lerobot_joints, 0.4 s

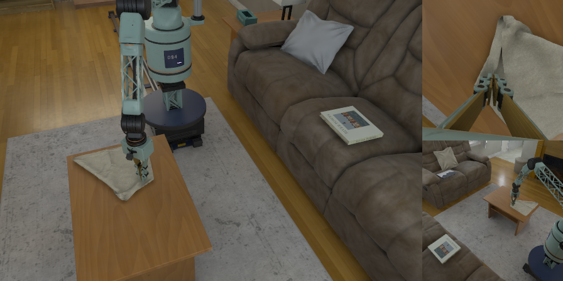R joints 25 71 83 -1 26 23, 818 -377 476, -1 0 -100, -75 -67 1, 1. Torso joints 26. Base. Camera 1946 -478 1688, -69 28 -67, 36 93 1
{"j1.pos": 25.4, "j2.pos": 71.3, "j3.pos": 83.0, "j4.pos": -0.7, "j5.pos": 25.8, "j6.pos": 23.5, "grip.pos": 1, "t1.pos": 25.8, "forward.pos": 0.0, "left.pos": 0.0, "turn_left.pos": 0.0}

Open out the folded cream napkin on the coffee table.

{"j1.pos": 25.3, "j2.pos": 71.0, "j3.pos": 83.0, "j4.pos": -0.7, "j5.pos": 26.1, "j6.pos": 23.7, "grip.pos": 0, "t1.pos": 25.9, "forward.pos": 0.1, "left.pos": 0.0, "turn_left.pos": 0.0}
